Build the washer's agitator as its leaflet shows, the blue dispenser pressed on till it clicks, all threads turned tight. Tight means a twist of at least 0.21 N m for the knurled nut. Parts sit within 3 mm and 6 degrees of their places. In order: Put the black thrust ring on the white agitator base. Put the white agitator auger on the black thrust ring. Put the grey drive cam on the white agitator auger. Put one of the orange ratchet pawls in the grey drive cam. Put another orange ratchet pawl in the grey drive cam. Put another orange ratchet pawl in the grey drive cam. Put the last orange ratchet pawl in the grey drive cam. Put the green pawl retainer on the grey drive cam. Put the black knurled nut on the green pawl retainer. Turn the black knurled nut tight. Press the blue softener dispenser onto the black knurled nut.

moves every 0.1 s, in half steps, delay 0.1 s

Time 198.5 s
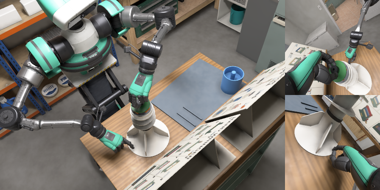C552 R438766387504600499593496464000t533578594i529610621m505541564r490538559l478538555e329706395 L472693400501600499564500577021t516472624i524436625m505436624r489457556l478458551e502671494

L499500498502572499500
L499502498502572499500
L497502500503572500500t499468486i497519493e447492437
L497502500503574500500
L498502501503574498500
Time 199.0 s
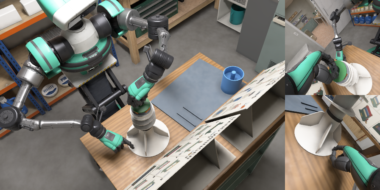C552 R438766387504600499593496464000t533578594i529610621m505541564r490538559l478538555e329706395 L472693399501600499596499526020t520471624i523435626m505438624r489457556l478458551e491671480

L498502501503560498500t495468487
Ri500493503 L497502502503532498500
L501500502500490500500t491468487m501508496
Ri499493503 Lt490468486
hold
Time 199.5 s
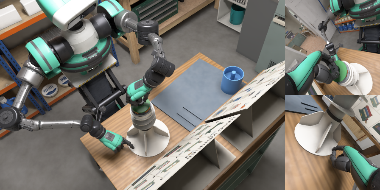C552 R438766387504600499593496464000t533578594i529610622m505541564r490538559l478538555e329706395 L472693399501600498600500510020t521471624i523434626m505438624r489457556l478458551e485670475

Ri499494502 L500500500502500499500t490468487
Ri500495501
Lt495479493i499513496m501506497
L500502500t499495498i500503499m500501499
Lt501500500i500499500m500499500
Ri500494502 Lt501501500i499499500m500498500
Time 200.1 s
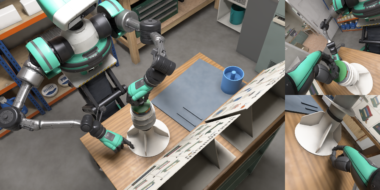C552 R438766387504600499593496464000t533578594i529610621m505541564r490538559l478538555e329706395 L472693399501600498599500510021t520472624i524434626m505438624r489457556l478458551e486670475

Lt500501500i499498500m500497500
Lt500501499i500497500m500497500
Lt498506500i500494500m500492501r500501502l500501501
Lt496508500i501494500m500492501r500502506l501503503
Lt495506500m501493501r500501504l501502505
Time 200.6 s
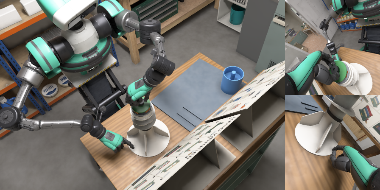C552 R438766387504600499593496464000t533578594i529610621m505541564r490538559l478538555e329706395 L472693399501600498600499510033t520477624i523429626m505431625r490458557l478459551e485670475

Ri499493503 Lt496498500i501502500m501500500r500501508l501501507
R492494496 L506476501t498491499i500505499m501503499
R484470490 L511442504500498497500t499499500i500502500m500501500
R480444485i500496501 L533440519500488497500t500495499i500503499m500502499
R478432485i501504498 L558470538502474499500t500501500i500499500m500500501
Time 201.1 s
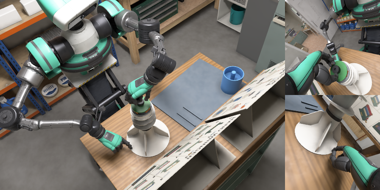C552 R436763385501600500593499465000t533578594i528604624m505541564r490538559l478538555e328703395 L474686399502600499599498511032t515476624i524430625m506429625r490459566l479461559e484666475

R473434486i501506498 L586502554501462502500i500500501e588514578
R473438486 L597514558500460503500t500502501i500499501e585518588
R466442486i500502499 L597518558500460503500e574516590
R458446485 L592524555501460502500
R452446485 L589526552500460500500
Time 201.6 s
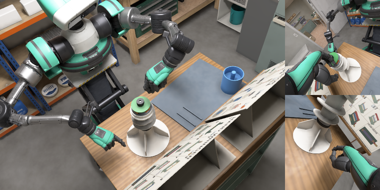C552 R429747382500600499594499465000t533578594i529609622m505541564r490538559l478538555e320696397 L495688413501600500591499541033t515477624i524430626m506429626r490459566l479461559e503670496

R450446486 L589528554500462500500
R450450489 L590532556500462500500
R453448489 L590536556500460500500
R453448489 L591538553500460500500e523514571
R453450486 L589540552500460500500
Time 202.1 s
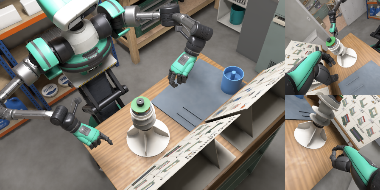C552 R417734378501600499594499465000t533578594i529610621m505541564r490538559l478538555e309689403 L517695426501600500572499570033t515477625i524430626m506429626r490459566l479461559e511676515

R464464490 L587536551500462500500
L588538553502462499500
R497498500 L588538553502460499500
L591540553502460499500
R500500500 L589538552499460498500
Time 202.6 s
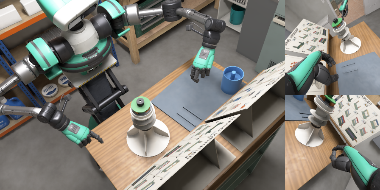C552 R411729377500600500594500465000t533578594i529610621m505541564r490538559l478538555e306687406 L539705439501600501544499590033t515477625i524430626m506429626r490459566l479461559e513680529

L588538553499462498500e501506540
L586538554499462498500
L589538554500460500500
L588540553500460500500
L589538552502460499500
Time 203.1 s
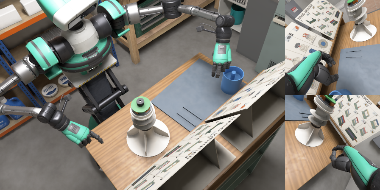C552 R411728377500600500594500465000t533578594i529610621m505541564r490538559l478538555e306686406 L562715452500600501512499599033t515477625i524430626m506429626r490459566l479461559e513683536

L588538553500460497500
L588538553500460497500
L574540546499466498500
L557542534500474500500
L533532519500484500500
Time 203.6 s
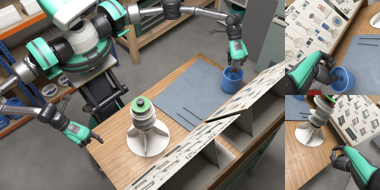C552 R411728377500600500594500465000t533578594i529610621m505541564r490538559l478538555e306686406 L582725465500600500480500598033t515477625i524430626m506429626r490459566l479461559e513686537

L516518508
L504504502
hold
hold
hold
hold
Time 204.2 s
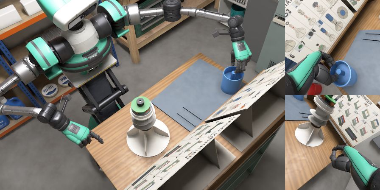C552 R411729377500600500594500465000t533578594i529610621m505541564r490538559l478538555e306686406 L585728466500600501475500597033t515477625i524430626m506429626r490459566l479461559e513687536

hold
hold
L498498501
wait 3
L498524504e499500508
L497546505500498497500
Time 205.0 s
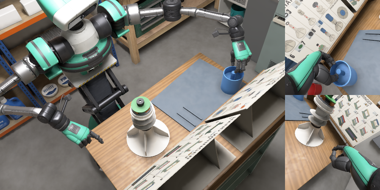C552 R411729377500600500594500465000t533578594i529610621m505541564r490538559l478538555e306686406 L585729467500600501475500597033t515477625i524430626m506429626r490459566l479461559e513687537

L499554506
L498542501t500496500i500505500m500503500
L500526500t500494500i500507500m500506500
Li500507500
Lt500495500i500507500m500506500
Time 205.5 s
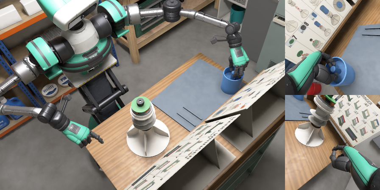C552 R411729377500600500594500465000t533578594i529610621m505541564r490538559l478538555e306686406 L585738467501600501474500597022t515472625i524436626m506434626r490459566l479461559e513689539

Lt500495500i500507500m500506500
Li500508499m500506500
Lt500498499i500504499m500501499
Lt501487496i498507497m500505497r500500499l500500499
Lt502476491i497510495m499509495r500500497l500500497
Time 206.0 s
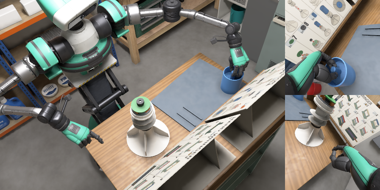C552 R411729377500600500594500465000t533578594i529610621m505541564r490538559l478538555e306686406 L585738467502600501474500597015t515469624i524441626m506439625r490459565l478461559e513689539

Lt503470488i497514494m499513494l501500497
Lr500500497
Lt504473489r500500497l501499498
Ll501499498
Lr500500497l500499498
hold
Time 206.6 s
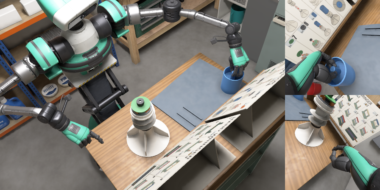C552 R411729377500600500594500465000t533578594i529610621m505541564r490538559l478538555e306686406 L585738467502600501474500597013t515468624i524441625m506439625r490459560l479460554e513689539

L498494501i497515494r500499497l500500498
L496468498
L489438493r500499498l500499498
L468420479
L444420468500502500500
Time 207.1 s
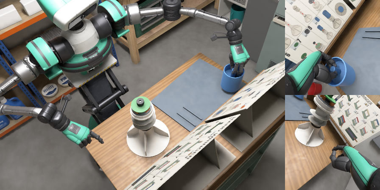C552 R411729377500600500594500465000t533578594i529610621m505541564r490538559l478538555e306686406 L583729466502600501474500597013t515468624i525441625m506439625r490458557l478459552e513686540

L427424456t503474489r500499499l500499499
L423428454500502503500
L419428452500504503500
L419428452e500472500
L417428451
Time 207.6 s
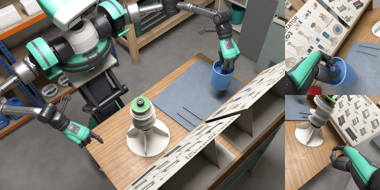C552 R411729377500600500594500465000t533578594i529610621m505541564r490538559l478538555e306686406 L564711454501600500477500597012t515467624i525441625m506439625r490458556l478458551e512682544

L417428451500502500500
L417428451
L419428452500502503500
L419430452500502503500
L419430452
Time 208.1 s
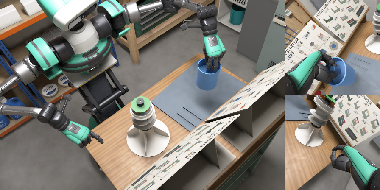C552 R411729377500600500594500465000t533578594i529610621m505541564r490538559l478538555e306686406 L543694442500600500478500598012t515467624i525441625m506439625r490458556l478458551e512676539

L417430451500504500500
L417428451e495464455
L416430452e493460452
L416430452500502500500e489456447
L419430452e485456446
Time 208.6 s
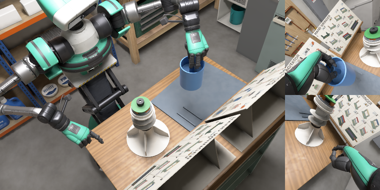C552 R411729377500600500594500465000t533578594i529610621m505541564r490538559l478538555e306686406 L522676430501600500480500598012t515467624i525441625m506439625r490458556l478458551e511667528

L419430452500502500500
L416434452
L415438450500502500500
L412448447
L409460447500502500500e465462443
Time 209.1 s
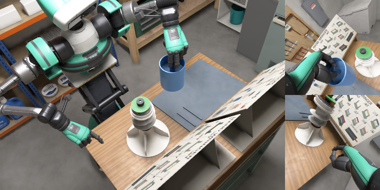C552 R411729377500600500594500465000t533578594i529610621m505541564r490538559l478538555e306686406 L502661418500600501481500598012t515467624i525441625m506439625r490458556l478458551e505657512

L405474445e464466445
L402486445498502501500e464472445
L398494443e461480441
L404502443499502498500e459482446
L428516458499502498500
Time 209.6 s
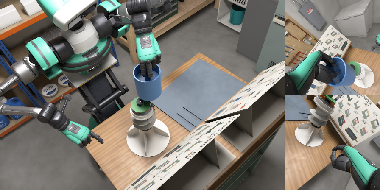C552 R411729377500600500594500465000t533578594i529610621m505541564r490538559l478538555e306686406 L478658403500600500483500599012t515467624i525441625m506439625r490458556l478458551e495650498

L456526476
L483524491
L496512498
hold
L498500501
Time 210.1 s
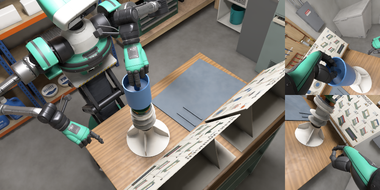C552 R411729377500600500594500465000t533578594i529610621m505541564r490538559l478538555e306686406 L472662400501600500483500599012t515467624i525441625m506439625r490458556l478458551e494651495

hold
hold
hold
hold
hold
L500512500499500498500
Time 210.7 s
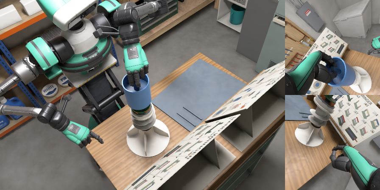C552 R411729377500600500594500465000t533578594i529610621m505541564r490538559l478538555e306686406 L472662400501600500483500599012t515467624i525441625m506439625r490458556l478458551e494651495

L500524500498500497500
L501536502
L500538503499500498500
L500544503
L498544501
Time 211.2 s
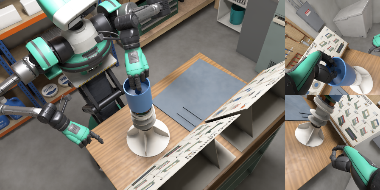C552 R411729377500600500594500465000t533578594i529610621m505541564r490538559l478538555e306686406 L472670400502600499483502599012t515467624i525441625m506439625r490458556l478458551e498655497

L498530501
hold
hold
hold
L500500500
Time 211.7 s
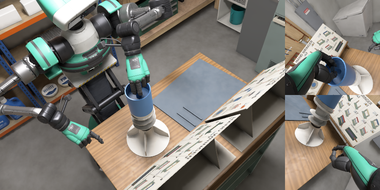C552 R411729377500600500594500465000t533578594i529610621m505541564r490538559l478538555e306686406 L472675400502600499483502599012t515467624i525441625m506439625r490458556l478458551e499657498

L500506500
L500510500
L501512502
L501512502e503500508
L500512500
